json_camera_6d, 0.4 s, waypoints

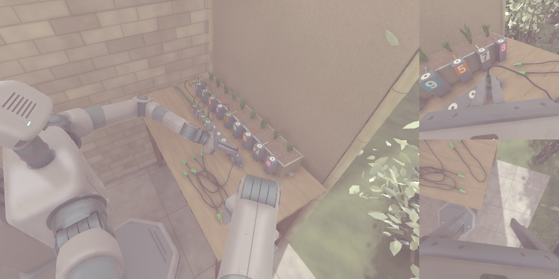R 95 285 589, 1 69 73, 59 58 -56, 128. L 126 61 1057, 85 37 37, -2 73 -69, 12. Base. Camera 885, -1 -69 -73
{"right": {"position": [0.095, 0.285, 0.589], "rotation": [0.809, -0.433, 0.398, 0.588, 0.584, -0.559], "gripper": 0.128}, "left": {"position": [0.126, 0.061, 1.057], "rotation": [0.523, -0.576, -0.629, -0.023, 0.728, -0.685], "gripper": 0.012}, "base": [0.000, 0.000, 0.000]}

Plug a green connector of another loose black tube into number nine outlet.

{"right": {"position": [0.095, 0.285, 0.589], "rotation": [0.808, -0.433, 0.398, 0.588, 0.584, -0.559], "gripper": 0.128}, "left": {"position": [0.124, 0.079, 1.080], "rotation": [0.564, -0.465, -0.682, -0.223, 0.710, -0.668], "gripper": 0.000}, "base": [0.000, 0.000, 0.000]}
